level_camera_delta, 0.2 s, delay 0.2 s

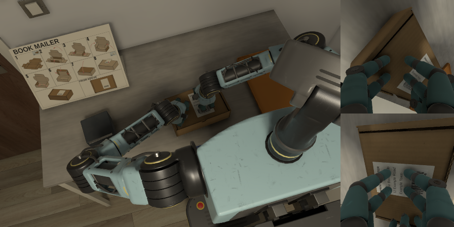R 47 1007 546, -9 96 25, 32 27 -91, 21, tips 18 -18 131, 19 19 131, -19 20 131, -19 -18 131. L -42 1005 493, 19 88 43, 36 -47 81, 24, tips 18 20 131, 19 -20 131, -19 -20 131, -19 20 131. Base. Camera 1977, -8 90 44, 100 9 0

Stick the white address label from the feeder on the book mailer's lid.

R500503466499500500504t500500500i500504501m500503501r500500500 L500500500500500500501i500500500m500499500r500500500 B500500500
